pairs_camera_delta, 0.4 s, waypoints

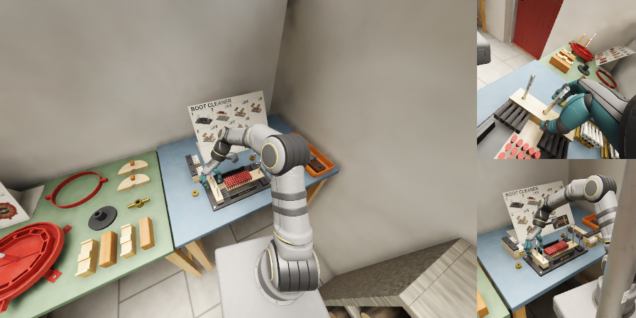R -111 105 692, 12 83 55, -90 32 -29, 44, tips 12 11 104, 20 68 106, 5 67 105. Base. Camera 658, 0 -68 -74

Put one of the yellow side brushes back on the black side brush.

position x=-16 y=-59 z=-41 rotation rx=+1.7 ry=-0.5 rz=+0.5 grip=+1 thumb thumb_x=+0 thumb_y=+0 thumb_z=+0 index index_x=+0 index_y=+1 index_z=+0 middle middle_x=+0 middle_y=+0 middle_z=+0 | base forward=+0 left=+0 turn_left=+0.0
